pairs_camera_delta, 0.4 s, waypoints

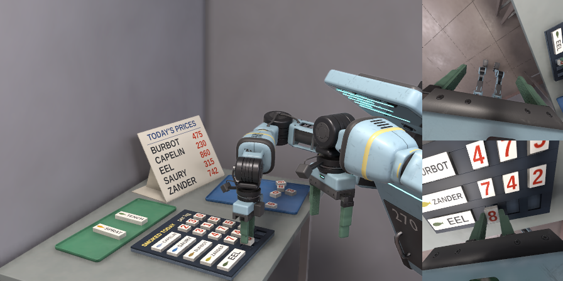R 106 282 1498, -1 96 28, 48 -24 85, 27. L 261 178 1140, 0 96 28, -34 -27 90, 110. Base. Camera 741, 0 -96 -28

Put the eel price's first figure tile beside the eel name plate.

R: position x=+0 y=+12 z=+5 grip=-6 | L: position x=+0 y=+0 z=+0 | base forward=+0 left=+0 turn_left=+0.0
